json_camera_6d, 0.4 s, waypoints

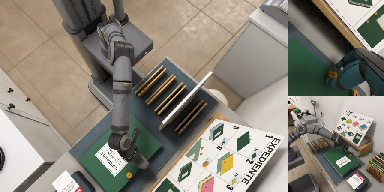R -6 282 880, 0 29 96, 68 71 -21, 8, tips 12 25 104, 13 53 105, 5 38 53. Base. Camera 1833, 0 -30 -95
{"arm": {"position": [-0.006, 0.282, 0.880], "rotation": [0.737, -0.645, 0.200, 0.676, 0.705, -0.215], "gripper": 0.008, "thumb": [0.012, 0.025, 0.104], "index": [0.013, 0.053, 0.105], "middle": [0.005, 0.038, 0.053]}, "base": [0.000, 0.000, 0.000]}

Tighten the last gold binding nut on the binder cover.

{"arm": {"position": [-0.007, 0.282, 0.879], "rotation": [0.883, -0.447, 0.143, 0.469, 0.842, -0.265], "gripper": 0.000, "thumb": [0.016, 0.051, 0.092], "index": [0.019, 0.026, 0.092], "middle": [0.005, 0.038, 0.053]}, "base": [0.000, 0.000, 0.000]}
